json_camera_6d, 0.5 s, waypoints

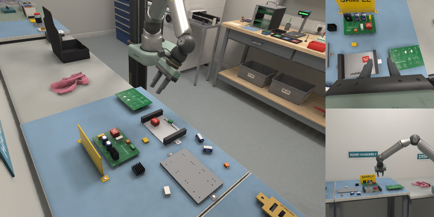R -31 -91 907, -56 76 31, -55 -63 55, 40. Base. Camera 1485, 7 -80 -59
{"arm": {"position": [-0.031, -0.091, 0.907], "rotation": [-0.617, -0.137, -0.775, -0.549, -0.631, 0.548], "gripper": 0.040}, "base": [0.000, 0.000, 0.000]}

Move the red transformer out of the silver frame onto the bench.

{"arm": {"position": [0.070, -0.011, 0.934], "rotation": [-0.670, -0.229, -0.706, -0.521, -0.533, 0.667], "gripper": 0.040}, "base": [0.000, 0.000, 0.000]}
